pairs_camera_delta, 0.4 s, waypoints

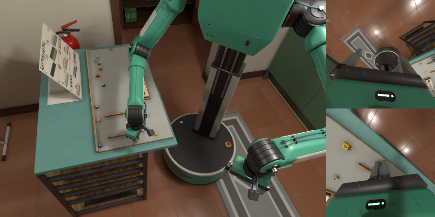R -136 154 1179, -7 62 78, -44 68 -59, 9. L 263 257 792, -6 63 78, -87 -41 26, 110. Base. Camera 1063, 6 -63 -78

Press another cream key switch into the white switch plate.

R: position x=+0 y=+5 z=+6 rotation rx=-0.3 ry=-0.3 rz=+0.0 grip=-9 | base forward=+0 left=+0 turn_left=+0.0
